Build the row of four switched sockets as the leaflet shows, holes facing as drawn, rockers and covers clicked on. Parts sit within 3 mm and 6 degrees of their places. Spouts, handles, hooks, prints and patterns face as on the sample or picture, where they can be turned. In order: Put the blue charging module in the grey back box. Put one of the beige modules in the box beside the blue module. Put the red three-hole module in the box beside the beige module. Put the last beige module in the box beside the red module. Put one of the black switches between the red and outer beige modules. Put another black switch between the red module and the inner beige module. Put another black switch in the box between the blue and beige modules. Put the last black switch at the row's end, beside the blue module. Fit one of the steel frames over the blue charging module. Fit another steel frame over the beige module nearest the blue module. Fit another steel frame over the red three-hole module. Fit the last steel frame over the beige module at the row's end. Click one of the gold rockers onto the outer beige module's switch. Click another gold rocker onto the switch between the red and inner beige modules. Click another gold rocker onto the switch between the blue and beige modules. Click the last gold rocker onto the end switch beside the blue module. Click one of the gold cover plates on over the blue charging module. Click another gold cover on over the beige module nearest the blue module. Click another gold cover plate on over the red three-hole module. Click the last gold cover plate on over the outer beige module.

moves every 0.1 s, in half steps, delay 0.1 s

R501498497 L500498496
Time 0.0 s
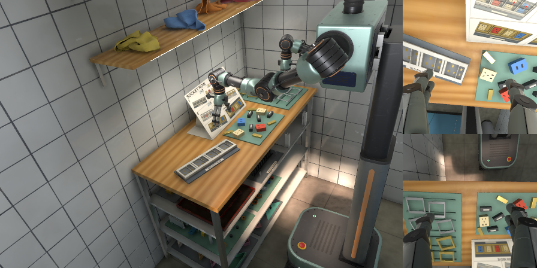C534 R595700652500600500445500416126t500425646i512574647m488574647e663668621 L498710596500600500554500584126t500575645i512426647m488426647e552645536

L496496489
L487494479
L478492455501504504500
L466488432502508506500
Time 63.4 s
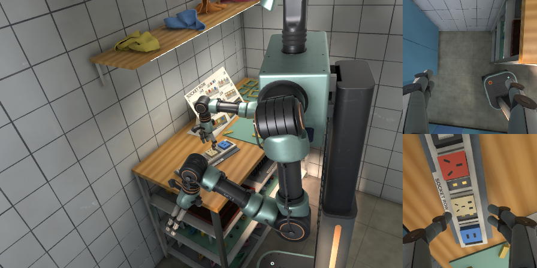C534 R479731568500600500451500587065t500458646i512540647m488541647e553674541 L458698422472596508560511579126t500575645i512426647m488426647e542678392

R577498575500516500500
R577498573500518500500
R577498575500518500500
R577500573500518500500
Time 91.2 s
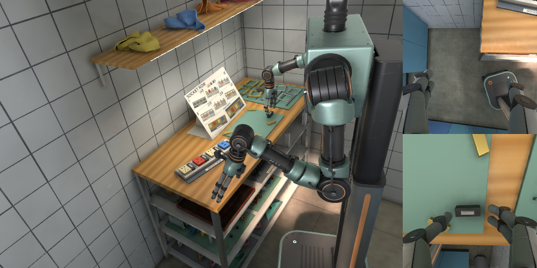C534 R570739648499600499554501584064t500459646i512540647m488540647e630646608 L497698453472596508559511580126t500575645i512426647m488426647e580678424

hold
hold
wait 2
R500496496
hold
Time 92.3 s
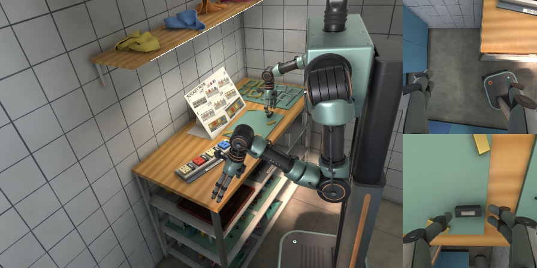C534 R570741647500600500555500584064t500459646i512540647m488540647e630646608 L497698453472596508559511580126t500575645i512426647m488426647e580678424

R500520496
R501512497
hold
R501498497
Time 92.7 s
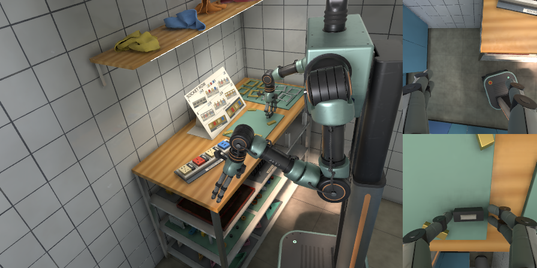C534 R570745647500600500555500583064t500459646i512540647m488540647e628650605 L497698453472596508559511580126t500575645i512426647m488426647e580678424

hold
Rt500504500i500496500m500496500
Rt500505500i500495500m500495500
Ri500495500m500495500
Rt500505500i500495500m500495500
Rt500505499
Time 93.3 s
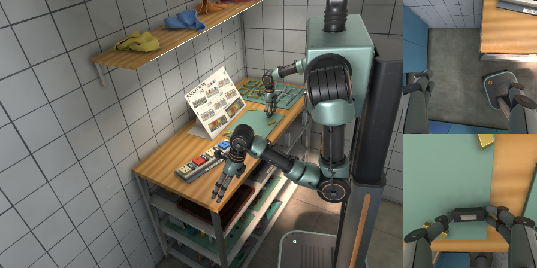C534 R570745647500600500555500583057t500463646i512537647m488536647e628650605 L497698453472596508559511580126t500575645i512426647m488426647e580678424

Rt500519495i500486497m500486497
Rt500504499i500497500m500497500
Rt500511498i500491499m500491499
Rt500518495i500486497m500485497
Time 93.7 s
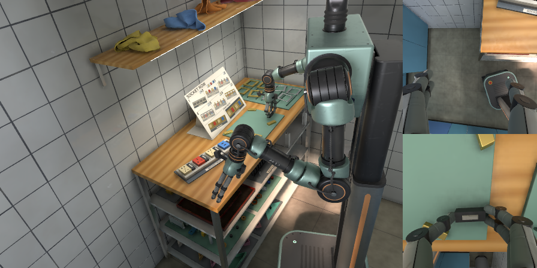C534 R570745647500600500555500583050t500467645i512534646m488534646e628650605 L497698453472596508559511580126t500575645i512426647m488426647e580678424

Rt500517496i500486497m500486497
R501494497t500516497i500487498
R501484497t500512497i500490498m500490498
R499470496t500510498i500492499m500492499
R488450486500496500500t500508499i500494499m500493499
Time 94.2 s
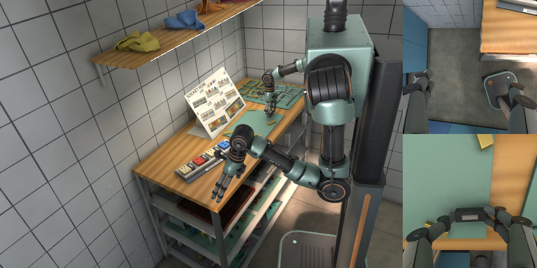C534 R570743647500600500555500583048t500467645i512533646m488533646e628649606 L497698453472596508559511580126t500575645i512426647m488426647e580678424

R473436470500490500500t500508499m500494499
R452446450500476500500t500507499i500495499
R435462434500464500500
R427480426500458500500m500495499
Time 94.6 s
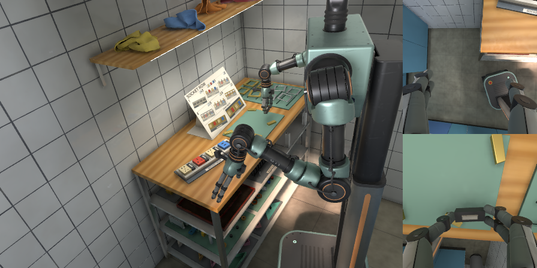C534 R562732640500600500544500590049t500466645i512533646m488533647e630644609 L497698453471595508559511580126t500575645i512426647m488426647e580678424

R425490425500454500500
R425498426500454500500
R423498427500454500500
R425498425500454500500t500509498i500494499m500493499
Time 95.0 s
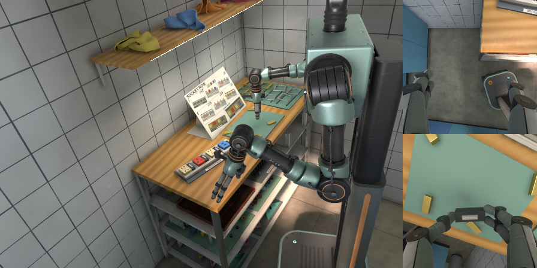C534 R546731624500600500513500599050t500466645i512533646m488533647e622657600 L497698453472596508559511580126t500575645i512426647m488426647e580678424

R425496425500454500500
R425498425501456502500
R425498426501456502500i500493499
R425498426500454500500
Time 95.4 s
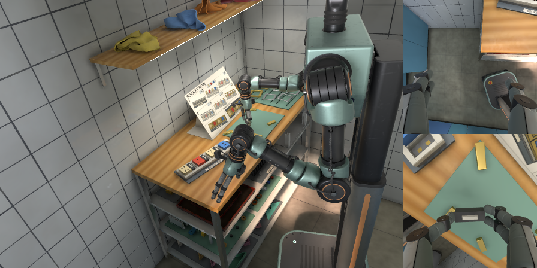C534 R530731609500600500480500598049t500467645i512533646m488533647e608669586 L497698453472596508559511580126t500575645i512426647m488426647e580678424

R425498426500454500500
R425498426500454500500
R429500429500456500500
R433504434500466500500
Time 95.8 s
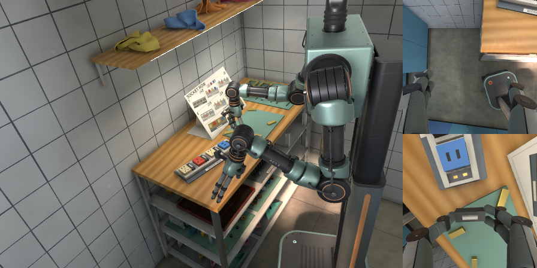C534 R514731594500600500448500586049t500467645i512533646m488533647e591674571 L497698453472596508559511580126t500575645i512426647m488426647e580678424

R446508446501480502500
R463510461501490502500
R480510476
R491510488500498500500
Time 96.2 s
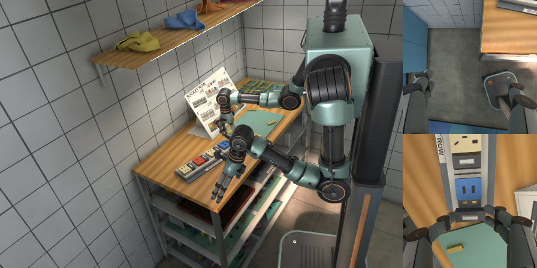C534 R503733584500600500437500578049t500467645i512533646m488533647e580674560 L497698453472596508559511580126t500575645i512426647m488426647e580678424

R499508496
R500504500
hold
Rt500508499i500494499
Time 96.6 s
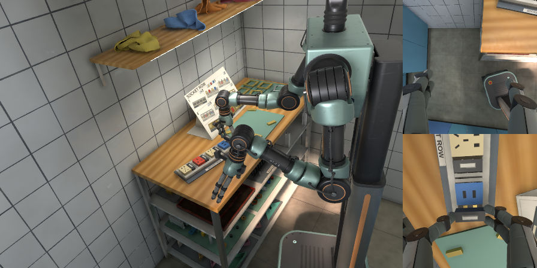C534 R502735583500600500436500577049t500467645i512533646m488533647e578673559 L497698453472596508559511580126t500575645i512426647m488426647e580678424

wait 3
R503498501
Rt500507499m500494499
R503498501
Ri500495499
hold
hold
R502508499
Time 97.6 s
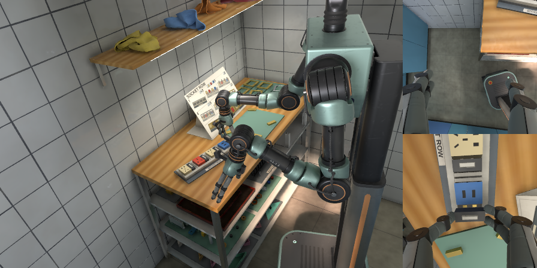C534 R502735583500600500437500577050t500466646i512533646m488533646e578673559 L497698453472596508559511580126t500575645i512426647m488426647e580678423

R502518499
R501520497
R501518497
R502516499
